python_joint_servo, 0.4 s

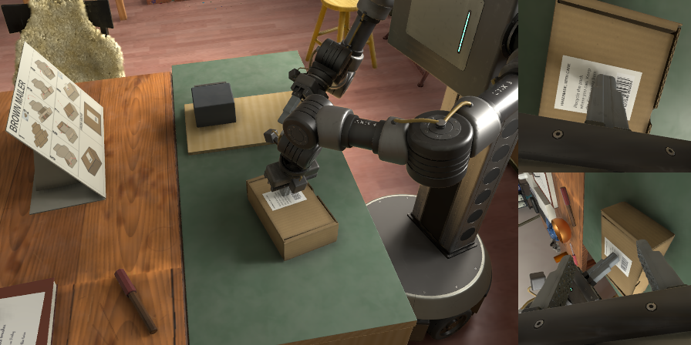R joints 16 11 -40 134 3 -86 -70, 476 -58 916, 77 33 -55, -50 -22 -84, 70. L joints 83 19 -92 81 -67 4 61, 554 69 839, 0 -35 -94, -100 2 0, 0. Torso joints 685. Base. Camera 922 801 1670, -28 -67 -69, -91 42 -4
right.servo_j([0.274, 0.198, -0.691, 2.343, 0.055, -1.497, -1.219])
right.gripper.move(0.070)
left.servo_j([1.441, 0.337, -1.611, 1.419, -1.166, 0.078, 1.060])
left.gripper.move(0.000)
torso.move(0.685)
base.move(0.000, 0.000, 0.000)

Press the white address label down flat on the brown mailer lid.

right.servo_j([0.282, 0.205, -0.692, 2.340, 0.029, -1.493, -1.187])
left.servo_j([1.457, 0.337, -1.604, 1.424, -1.184, 0.089, 1.063])
left.gripper.move(0.040)
